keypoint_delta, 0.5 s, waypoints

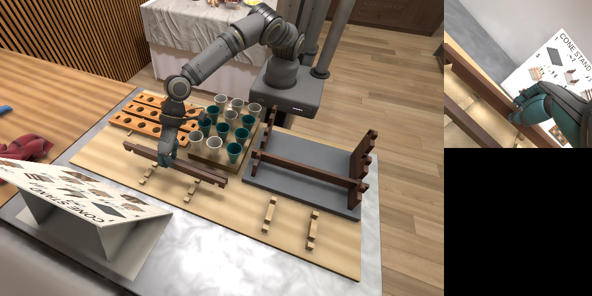R -145 535 394, 0 100 0, -39 0 -92, 7, tips 10 30 105, 19 50 106, 4 50 106. Base. Camera 636, 1 77 64, 100 -1 0

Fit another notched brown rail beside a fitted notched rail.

R653441524488501474494497487t502518493i498493497m500492496 B500500500
